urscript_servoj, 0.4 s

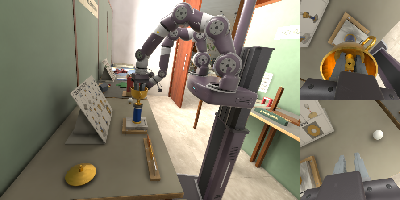R joints 7 18 63 98 -1 -40 0, 459 -235 156, 65 -7 -75, -11 -99 0, 24. L joints -23 28 32 83 1 37 -33, 452 21 224, 0 -1 -100, -82 -58 0, 25. Torso joints 830. Base. Camera 389 858 484, -1 -94 -33, -99 -3 11
servoj([0.1164, 0.3135, 1.0920, 1.7116, -0.0113, -0.6948, 0.0016]) # right
rq_move(189) # right
servoj([-0.3992, 0.4938, 0.5503, 1.4464, 0.0116, 0.6420, -0.5680]) # left
rq_move(188) # left
set_torso([0.830])
set_base([0.000, 0.000, 0.0000])

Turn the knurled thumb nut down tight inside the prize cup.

servoj([0.1133, 0.3140, 1.0914, 1.7108, -0.0074, -0.6937, 0.0004]) # right
servoj([-0.4001, 0.4897, 0.5545, 1.4533, -0.0018, 0.6391, -1.4671]) # left
rq_move(255) # left
set_base([0.000, 0.000, 0.0002])
